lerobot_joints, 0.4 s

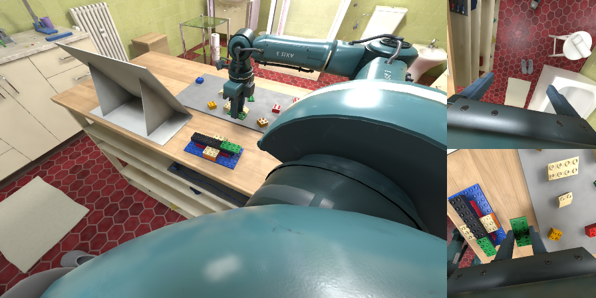R joints 61 88 -61 110 -91 90 13, 368 -447 99, 1 0 -100, 15 -99 0, 31. L joints 113 16 -98 31 -77 108 -150, 611 239 317, 0 0 -100, -25 97 0, 110. Torso joints 398. Base. Head -48 49. Camera 81 -58 462, 44 -48 -76, -74 -67 0
{"right_j1.pos": 61.0, "right_j2.pos": 87.7, "right_j3.pos": -61.3, "right_j4.pos": 109.5, "right_j5.pos": -91.4, "right_j6.pos": 89.9, "right_j7.pos": 13.0, "right_grip.pos": 28, "left_j1.pos": 113.0, "left_j2.pos": 15.7, "left_j3.pos": -98.4, "left_j4.pos": 30.5, "left_j5.pos": -77.0, "left_j6.pos": 107.8, "left_j7.pos": -150.0, "left_grip.pos": 100, "t1.pos": 397.7, "forward.pos": 0.0, "left.pos": 0.0, "turn_left.pos": 0.0, "pan.pos": -48.0, "tilt.pos": 49.4}

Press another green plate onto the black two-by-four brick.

{"right_j1.pos": 71.7, "right_j2.pos": 77.9, "right_j3.pos": -72.0, "right_j4.pos": 118.5, "right_j5.pos": -93.5, "right_j6.pos": 91.7, "right_j7.pos": 25.1, "right_grip.pos": 0, "left_j1.pos": 113.0, "left_j2.pos": 15.8, "left_j3.pos": -98.4, "left_j4.pos": 30.6, "left_j5.pos": -77.0, "left_j6.pos": 107.8, "left_j7.pos": -150.0, "left_grip.pos": 100, "t1.pos": 397.4, "forward.pos": 0.1, "left.pos": 0.0, "turn_left.pos": 0.0, "pan.pos": -48.0, "tilt.pos": 49.4}
